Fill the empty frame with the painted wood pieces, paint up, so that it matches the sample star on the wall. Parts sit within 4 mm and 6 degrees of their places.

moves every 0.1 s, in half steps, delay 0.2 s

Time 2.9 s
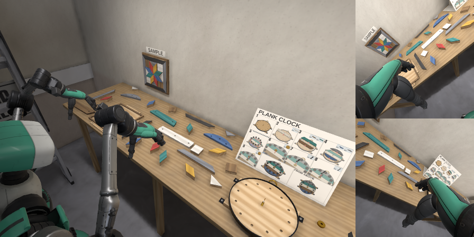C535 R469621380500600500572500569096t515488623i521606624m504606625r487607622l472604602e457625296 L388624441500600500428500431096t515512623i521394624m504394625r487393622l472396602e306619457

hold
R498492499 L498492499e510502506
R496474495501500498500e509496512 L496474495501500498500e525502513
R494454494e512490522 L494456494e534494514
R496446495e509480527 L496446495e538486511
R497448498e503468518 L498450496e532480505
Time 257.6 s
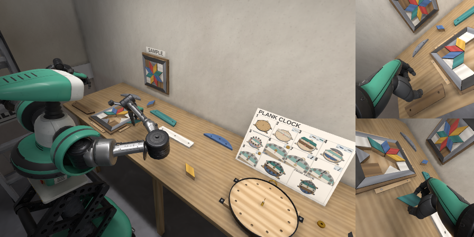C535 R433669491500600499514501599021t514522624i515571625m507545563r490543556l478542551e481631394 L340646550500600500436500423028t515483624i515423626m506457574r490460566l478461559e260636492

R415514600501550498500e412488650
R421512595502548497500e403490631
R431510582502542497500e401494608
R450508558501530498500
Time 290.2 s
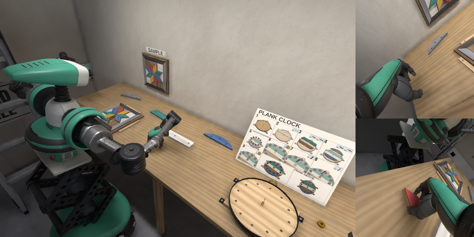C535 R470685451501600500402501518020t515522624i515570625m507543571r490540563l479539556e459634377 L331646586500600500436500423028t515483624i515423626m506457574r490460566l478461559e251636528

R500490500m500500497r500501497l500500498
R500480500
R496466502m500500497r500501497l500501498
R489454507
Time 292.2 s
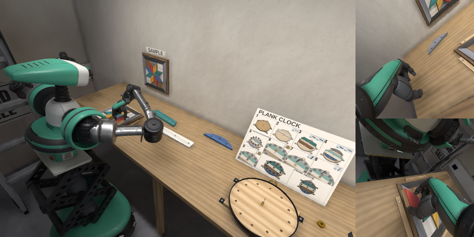C535 R408671500501600499400501497021t514521624i515570625m507544563r490542556l478541551e472642434 L331646586500600500436500423028t515483624i515423626m506457574r490460566l478461559e251636528

R439510549502494501500e470502568
R461506533
R483502516
R495502504503500499500
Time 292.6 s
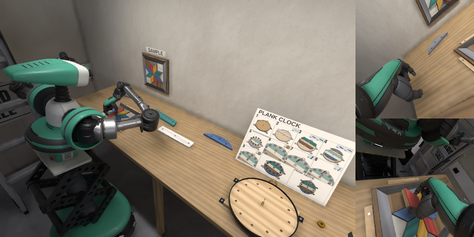C535 R391673513500600499400500491021t514521624i515570625m507544563r490542556l478541551e465642454 L330647586500600500436500423028t515483624i515423626m506457574r490460566l478461559e251636528

hold
hold
hold
hold
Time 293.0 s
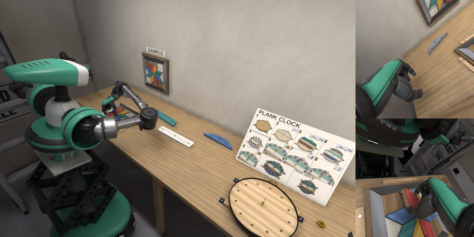C535 R389674515500600500400500491021t514521624i515570625m507544563r490542556l478541551e463642457 L331646586500600500436500423028t515483624i515423626m506457574r490460566l478461559e251636528

R499504497
R499510497502502501500
R499514497
R501514498
R502512504
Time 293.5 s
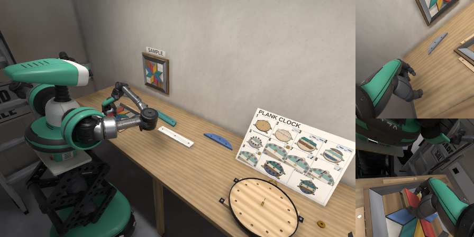C535 R388675515500600501400500492021t514521624i515570625m507544563r490542556l478541551e463643456 L330647586500600500436500423028t515483624i515423626m506457574r490460566l478461559e251636528

R505506508
R503504507
R501504503
R500506500
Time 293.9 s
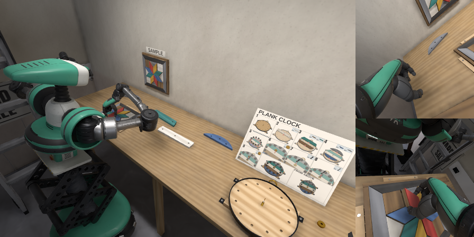C535 R389677516500600501400500492021t514521624i515570625m507544563r490542556l478541551e463644456 L330646586500600500436500423028t515483624i515423626m506457574r490460566l478461559e251636528

R500508500
hold
R500502500
hold
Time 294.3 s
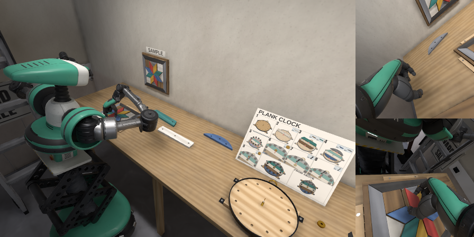C535 R389679516500600501400500492021t514521624i515570625m507544563r490542556l478541551e463645456 L330646586500600500436500423028t515483624i515423626m506457574r490460566l478461559e251636528

hold
R499502497t501506499i501494499
Rt500501500i500499500
R500502500t500499500i500501500
Rt500498500i500501500
Rt500498500i500502500
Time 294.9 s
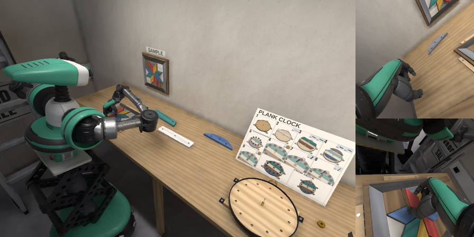C535 R389679516500600501400500492023t514520624i515571625m507544563r490542556l478541551e463645456 L330646586500600500436500423028t515483624i515423626m506457574r490460566l478461559e251636528

Rt500497500i500503500
Rt500497500i500505500m500499504r500500503l500499502
Rm500499506r500499504l501498505
R500498500t501499500m500501507r501497504
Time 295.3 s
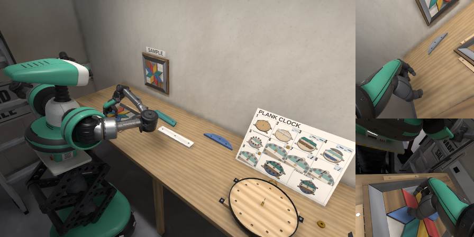C535 R389679516500600501400500492027t514518624i515574625m507544563r490542556l478541551e463645456 L330646586500600500436500423028t515483624i515423626m506457574r490460566l478461559e251636528

R500490500m500500506r500499505
R502480497500502500500m500500505r500500504l500500502
R512470491498506499500r500501503
R528462482498514499500t500498500i500502500r500500502l500500502
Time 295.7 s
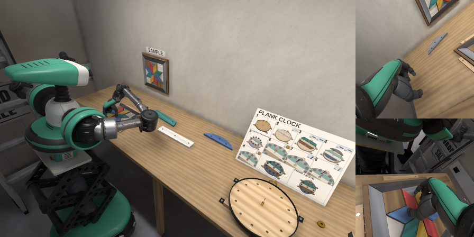C535 R389678516500600501400500492029t515516624i515577625m507544572r490540563l479539556e463645456 L331647586500600500436500423028t515483624i515423626m506457574r490460566l478461559e251636528

R550458468500526500500t500492500i500508500m500500501r500500502e533476436
R573460453500538500500t500488500i500511500l501500502e542478401
R592466439500548500500e539482371
R600472432500552500500t500495500e528484355
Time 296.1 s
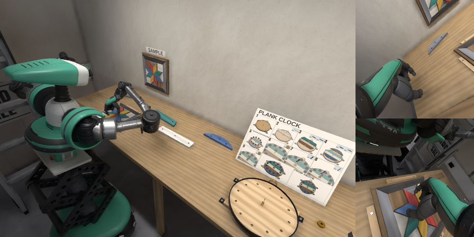C535 R397671511500600501400500506037t515511624i514583626m507543574r490540566l478539559e467642449 L330647586500600500436500423028t515483624i515423626m506457574r490460566l478461559e251636528

R604474430500554500500e512482347
R606472431499554502500e495482347
R606472431497556501500e480480354
R606474431497556501500e464478363
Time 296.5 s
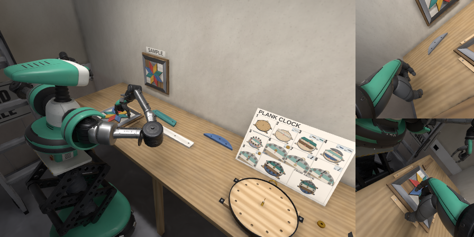C535 R418665497500600501409500542047t515504624i514589625m507543574r490541566l479539560e473638419 L331646586500600500436500423028t515483624i515423626m506457574r490460566l478461559e251636528

R606474431498554499500
R606472431498554499500
R606474431498554499500
R606474431498556499500
